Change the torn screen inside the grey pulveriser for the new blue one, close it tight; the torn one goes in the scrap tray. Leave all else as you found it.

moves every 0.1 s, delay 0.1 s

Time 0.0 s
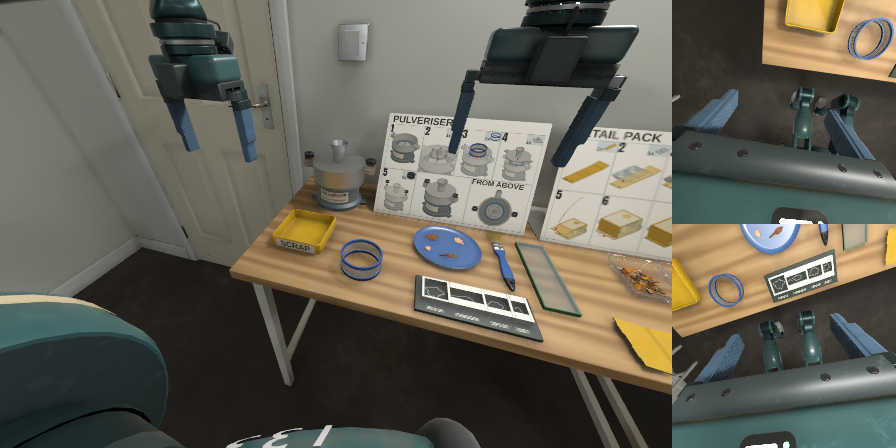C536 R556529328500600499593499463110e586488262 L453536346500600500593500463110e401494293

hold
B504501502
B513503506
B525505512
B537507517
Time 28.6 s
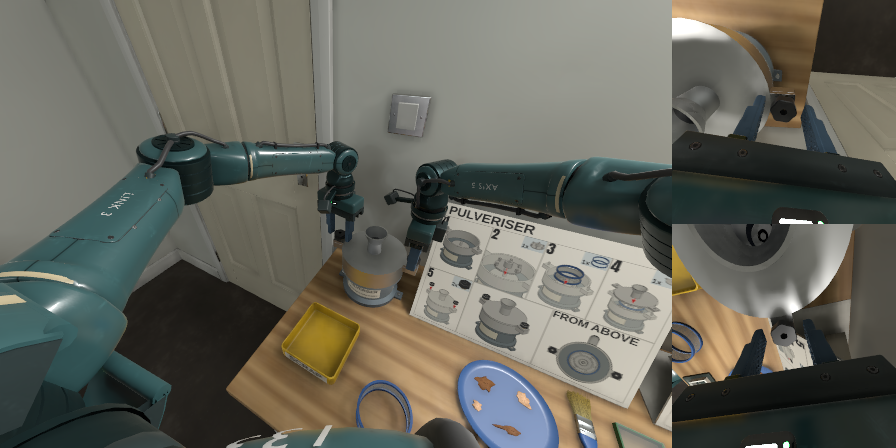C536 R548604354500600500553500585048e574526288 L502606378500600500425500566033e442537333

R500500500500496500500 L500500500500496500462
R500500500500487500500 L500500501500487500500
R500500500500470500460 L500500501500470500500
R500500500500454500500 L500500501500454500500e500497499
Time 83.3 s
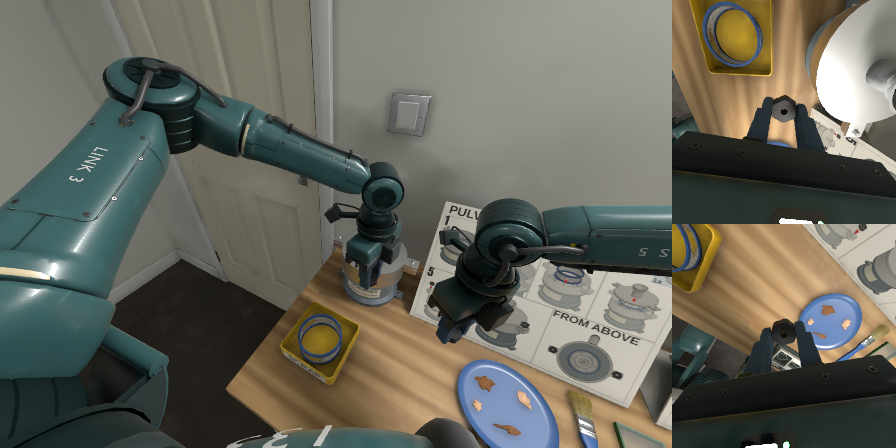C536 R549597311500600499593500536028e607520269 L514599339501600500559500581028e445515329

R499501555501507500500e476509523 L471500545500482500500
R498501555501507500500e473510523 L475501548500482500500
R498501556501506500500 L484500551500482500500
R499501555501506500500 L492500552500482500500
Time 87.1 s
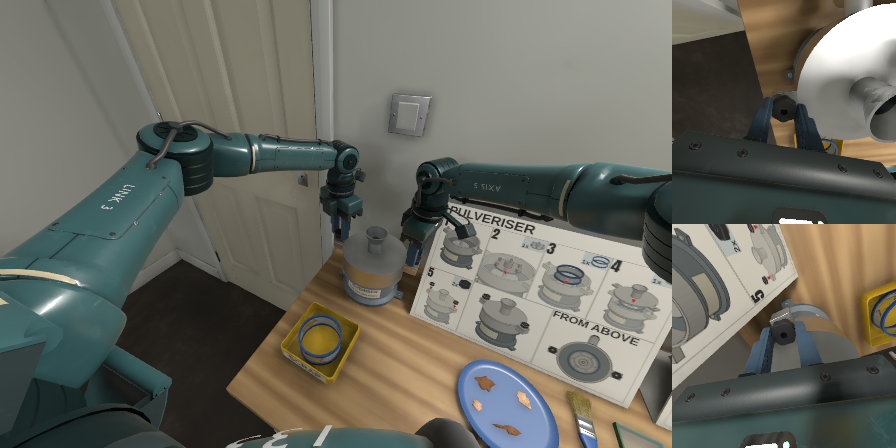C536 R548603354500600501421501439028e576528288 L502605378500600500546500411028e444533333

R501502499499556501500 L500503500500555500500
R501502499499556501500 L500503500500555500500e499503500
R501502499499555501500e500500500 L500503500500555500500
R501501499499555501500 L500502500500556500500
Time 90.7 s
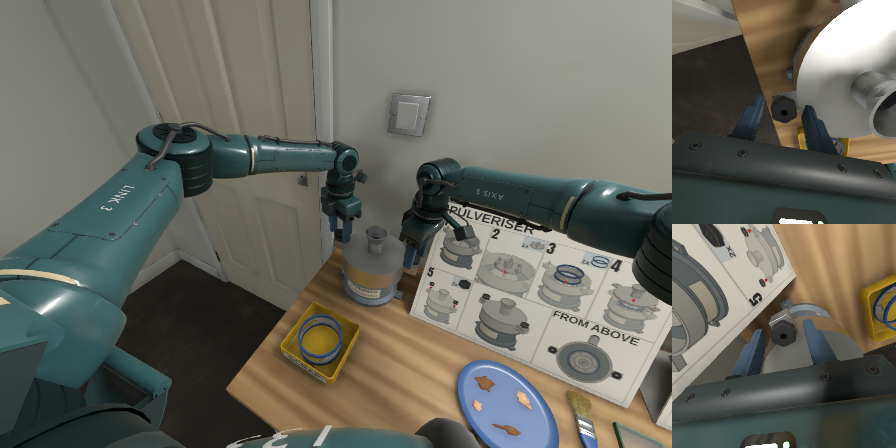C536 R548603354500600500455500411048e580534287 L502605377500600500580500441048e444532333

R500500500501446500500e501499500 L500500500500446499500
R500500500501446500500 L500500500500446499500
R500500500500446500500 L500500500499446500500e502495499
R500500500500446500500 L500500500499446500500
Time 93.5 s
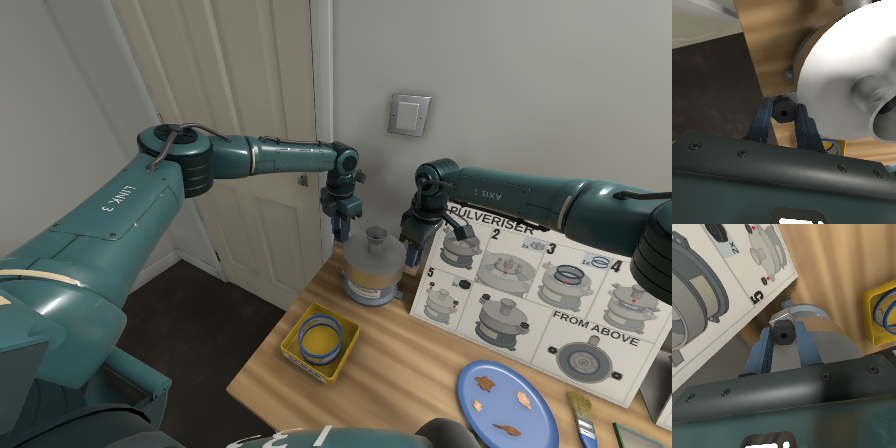C536 R548604354501600500419501442028e579533287 L502606377500600499544500410028e444533333

R500500498499554501500 L499500499501554500500
R500500498500554502500 L499500499500554500500
R500500498500554502500 L499500500500554500500e499502500
R500500498499554502500 L499500500501554500500
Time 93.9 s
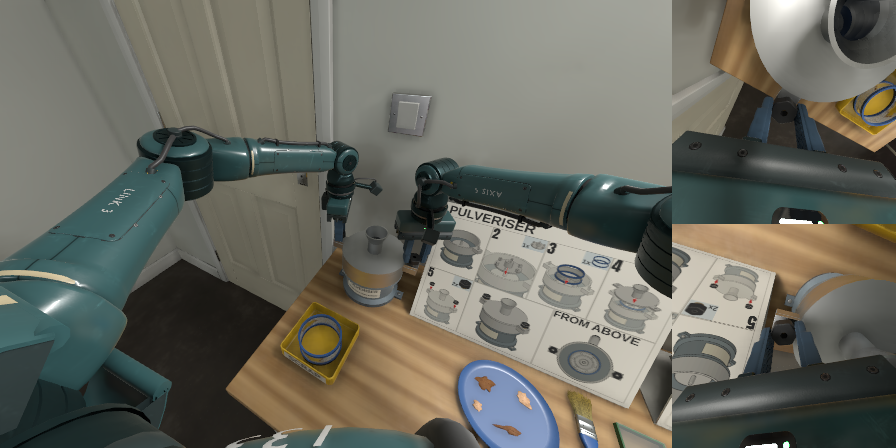C536 R548604354501600501405501530028e578532287 L502606377500600500454499411028e444535333

R500500498499554502500 L499500500501554500500
R500500498499554501500e497493500 L499500500500554500500e499502499
R500500498499554501500 L499500500500554500500
R500500498499555501500 L500500500501554500500
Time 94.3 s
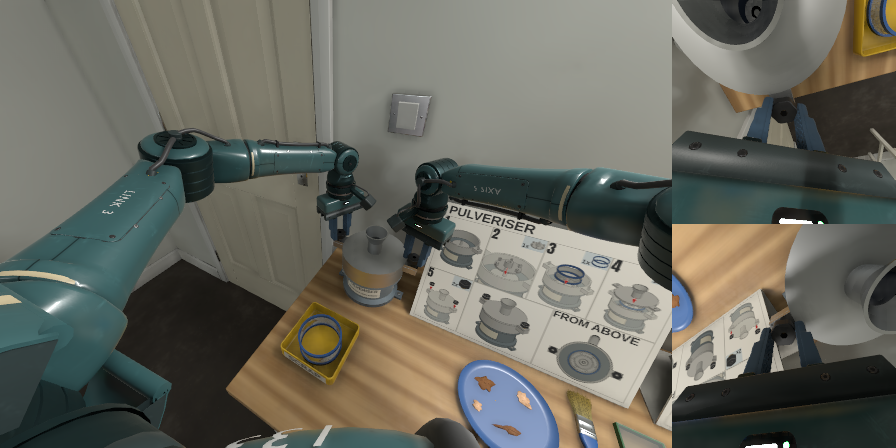C536 R548604354501600500449500586028e577529287 L502606377499600500407499464028e443536333

R500500498500555501500 L500500500501554500500e499500500
R500500499500554501500 L500500500500554499500
R500500499500554501500 L500500500500554500500
R500500499500550501500 L500500500500550500500
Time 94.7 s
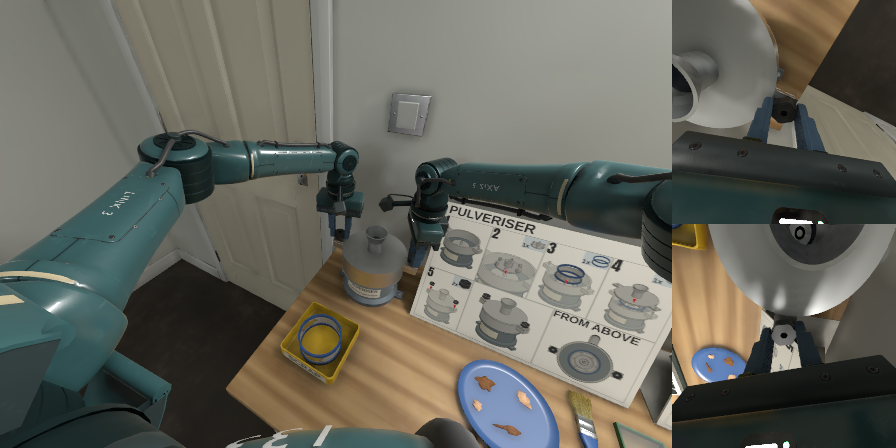C536 R548604354501600500529500596028e575527287 L502605377499600500410499544028e443537333

R500500499500531501500 L500500500500531499500e499498500
R500500499500511501500 L500500500500511499500
hold
hold
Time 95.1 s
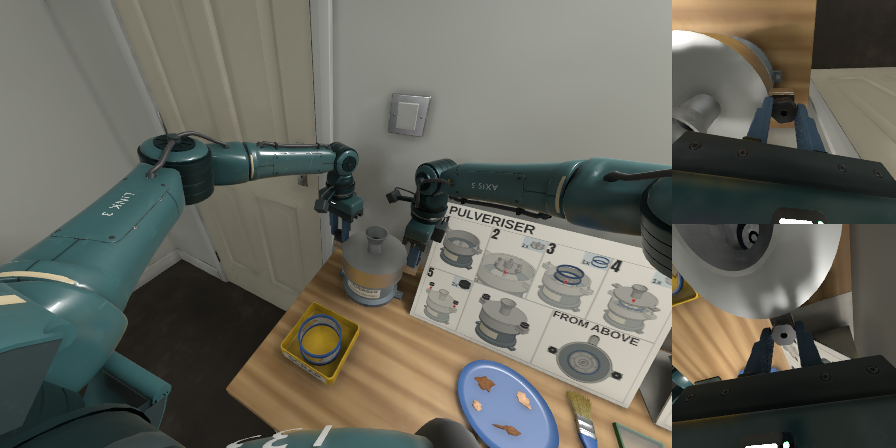C536 R548604354501600500555499584028e574526288 L502606377500600500426500568028e443537333

R500500499500498501520 L500500500500499500520
R500500499500497501500 L500500500500497500500
R500500500500494501500 L500500500500494499500
R500500500500487500500 L500500500500487499500
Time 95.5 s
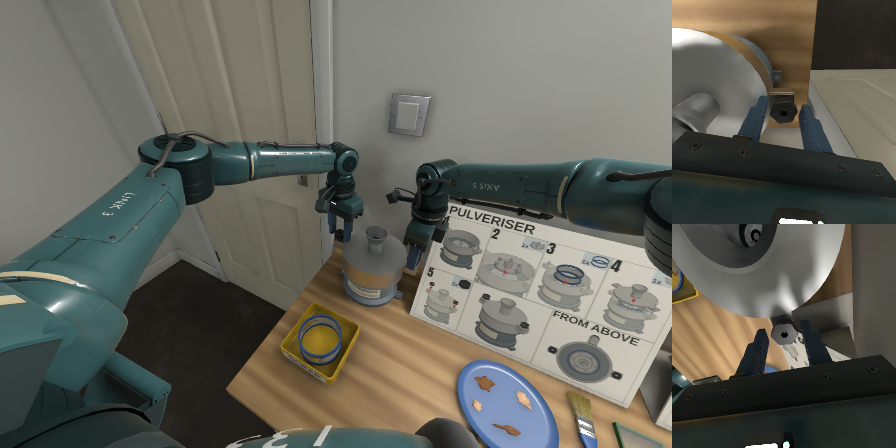C536 R548604354500600500551500586048e575527288 L502606377500600500423500564048e443537333

R500500500500470500500 L500500500500471500500
R500500500500454500500 L500500499500455500500
R500500500501447500500 L501500500500447500500e502497500
R499500500501446500500 L500500500500446500500
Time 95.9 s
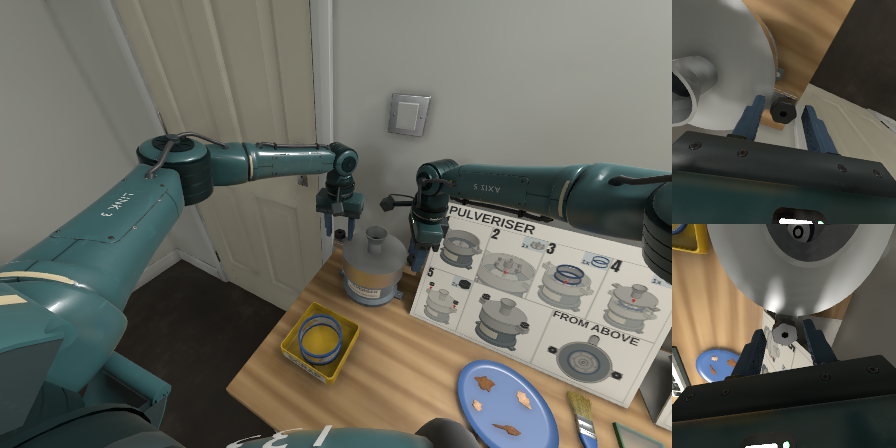C536 R548604354500600500492500600048e577528287 L502606377500600500400500508048e443536333

R500500500500446499500 L500499500500446500500
R500500501500446499500 L500500500499446500500e502498500
R500500500500446500500 L500500500499446500500
R500500500501446500500 L500500500500446500500e502495500
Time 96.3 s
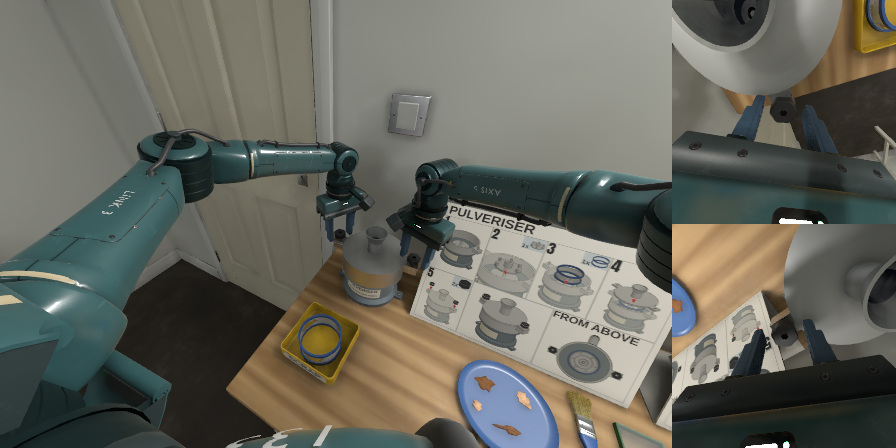C536 R548604354500600500421500561048e578531287 L502606377500600500426500432048e443536333

R500500500501446500500 L500500499500446500500
R500500500500446500500e500501500 L500500500500446500500
R500500500500446500500 L499500500500446500500
R499500500501446500500 L500500500500446500500
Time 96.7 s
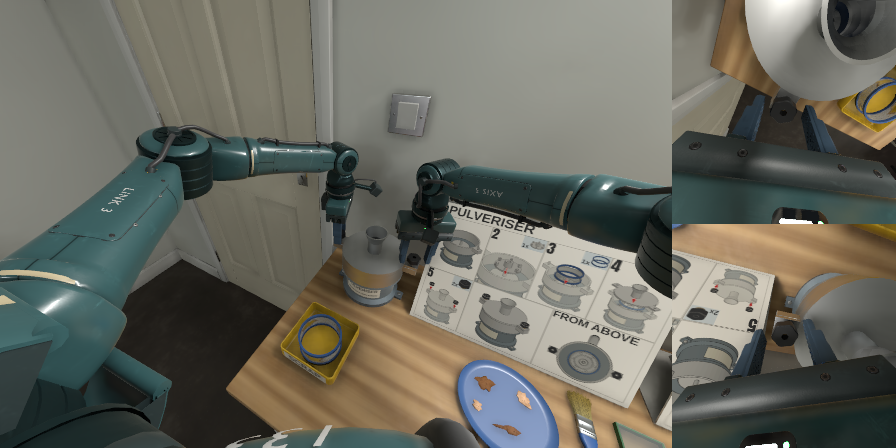C536 R548604354500600500401500483048e579532287 L502606377500600500500500400048e443534333

R500500500501446500500 L500500500500446500500e502496500
R500500500501446499500 L500500500499446500500
R500500500501446499500 L500500500500446499500e500494499
R500500500500446500500 L500500500500446500500
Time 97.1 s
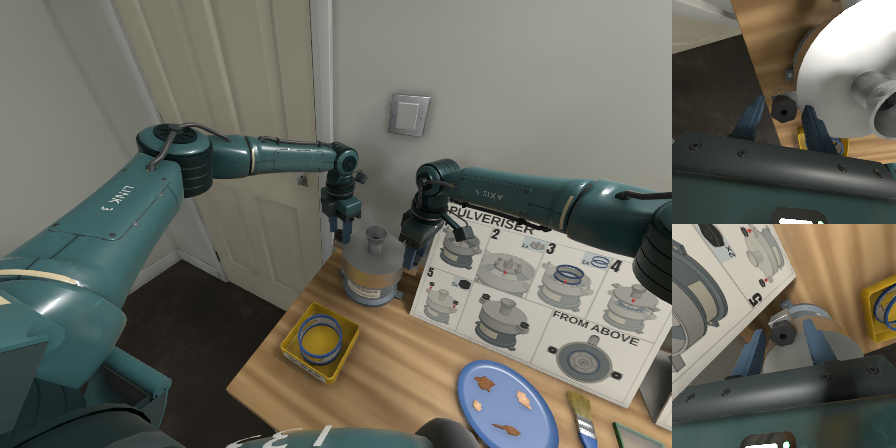C536 R548604354500600500446501416048e580534287 L502606377500600500574500433048e444532333

R500500500500446500500 L501499500500446500500
R501500501500446499500 L500500500500446500500e502496500
R500500500500446499500 L500500500500446500500
R499500500501446500500 L500500500500446499500e501496500
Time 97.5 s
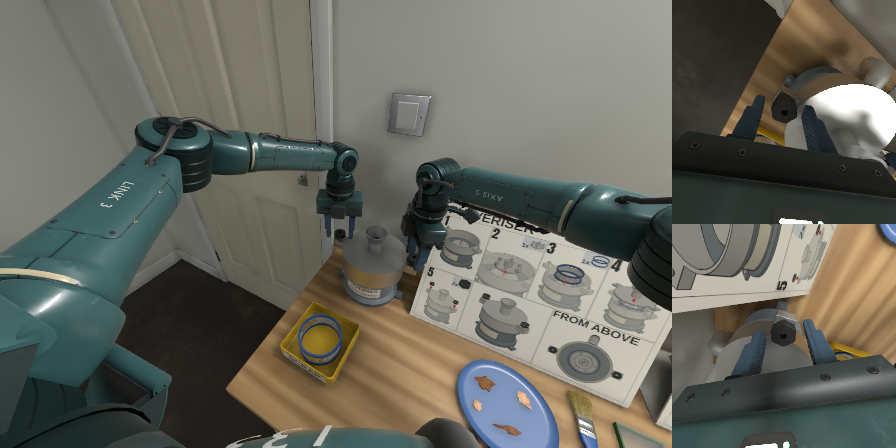C536 R548604354500600500526500403048e580536287 L502606377500600500600500509048e445531333

R500500500500446500500 L500500500500446499500
R500500500500446500500 L500500500499446500500e501494498
R499500500501446500500 L500500500499446500500
R500500500501446500500 L500500500500446500500
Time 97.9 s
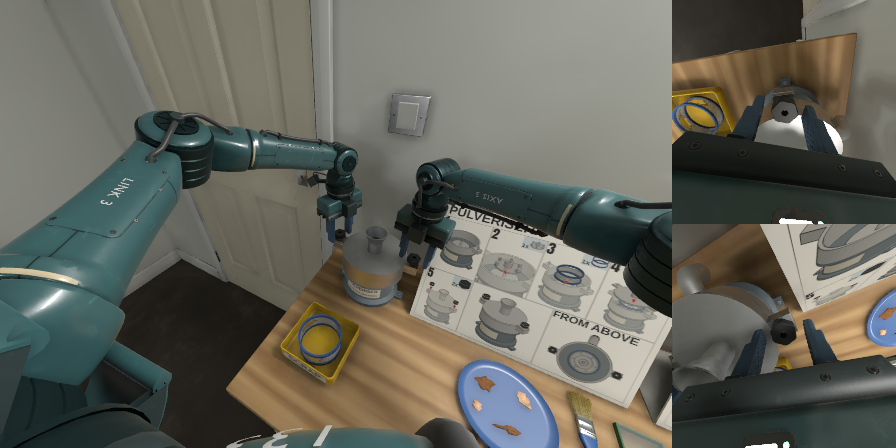C536 R548604354500600500589500454048e581537287 L502606377500600500561500580048e446529332

R500500500500446499500 L500500500500446500500e502492498
R500500500500450499460 L499500500500450500460
R500500500500470500460 L500500500500470500460
R501500500500492500460 L501500500500492500460
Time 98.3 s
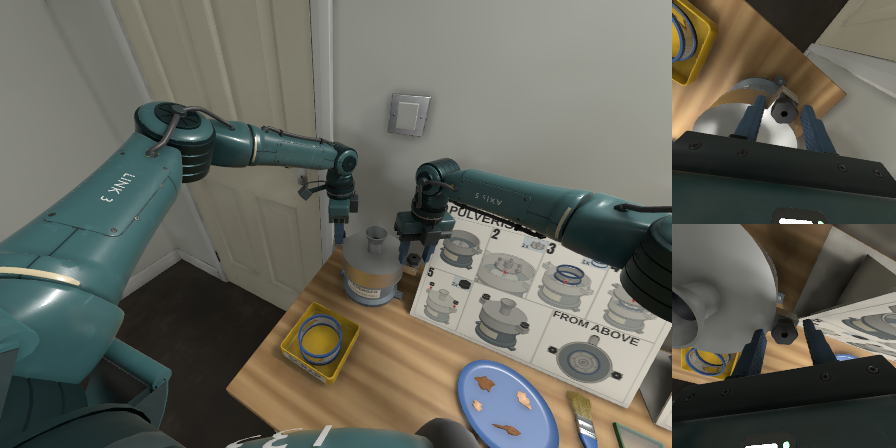C536 R548604354500600500598500520034e581539287 L502606377500600500497500600032e446527332

R500500500500505500461 L500500500500504500463
R500500500500513500500 L500500499500513500500
R500500500500529500500 L500500499500530500500
R500500500500546500500 L500500499500546500500e498505501
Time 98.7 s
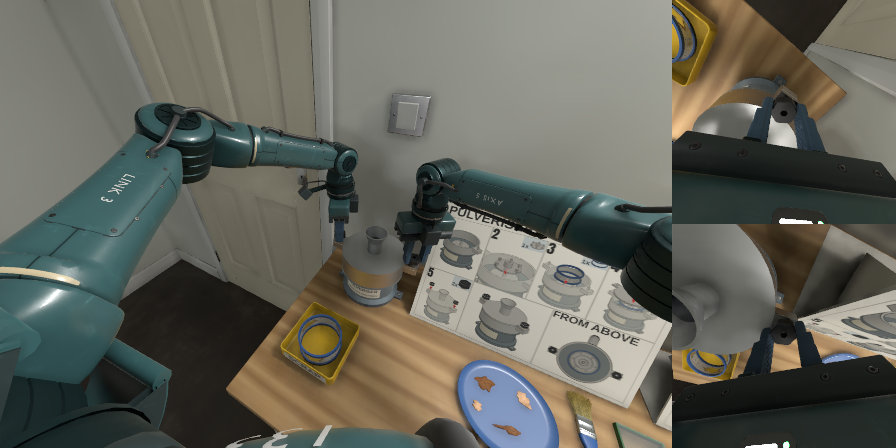C536 R548604354500600500600500496028e581538287 L502606377500600500520500598028e446528332

R500500500500553500500e498495501 L500500499500553500500
R500500500500554501500 L500500499500555500500
R500500500500554501500 L500500499500555500500e498505501
R500500500499554501500 L500500499500555500500
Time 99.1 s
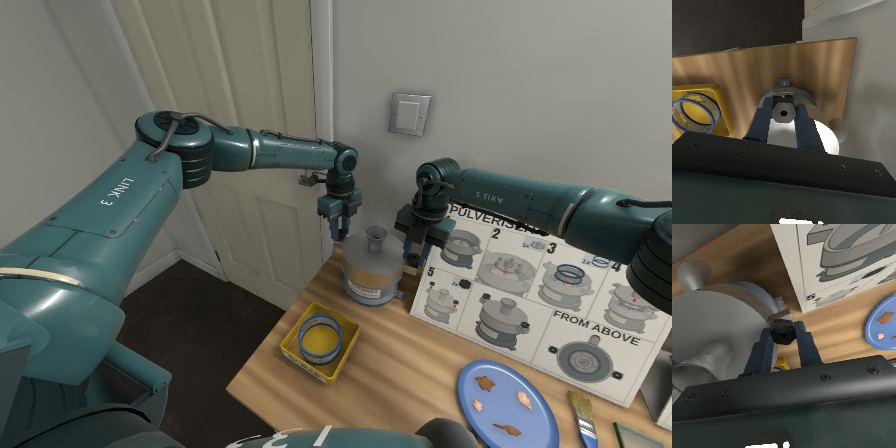C536 R548604354500600500565500424028e580536287 L502606377500600500585500553028e445530332

R500500500499554501500 L500500499500555500500e497504500
R500500500500554501500 L500500499500555500500
R501500499500555501500 L500500499500556500500e497502499
R501500499499555501500 L499500499500555500500
